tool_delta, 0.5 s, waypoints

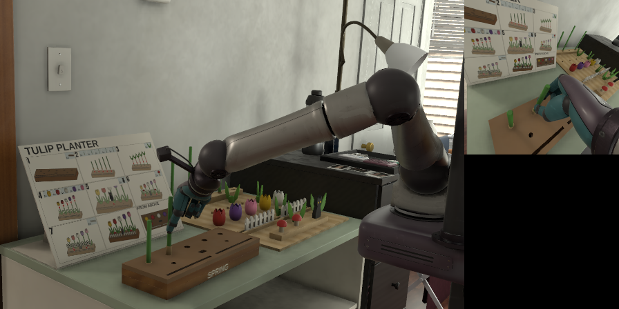R -119 380 1191, -37 93 3, -9 -7 99, 0, tips 16 36 124, 16 55 126, 6 45 63, -10 43 56, -22 42 51. Base. Camera 495, 1 17 98, 100 -5 0

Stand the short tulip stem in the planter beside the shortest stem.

R494499514t501514495i502486495m500499501r500500500l501499501 B500500500
